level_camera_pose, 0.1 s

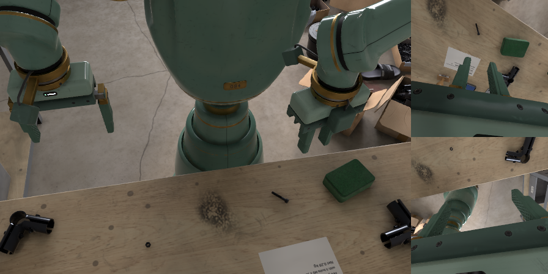R -224 492 400, 0 100 0, -99 0 -17, 110. L 183 527 399, 0 100 0, 92 0 40, 32. Camera 759, -1 79 61, 100 1 0
R444623350500600500401500483110 L546632350500600500592500540032

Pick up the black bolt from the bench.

L545645350500600500587500549032
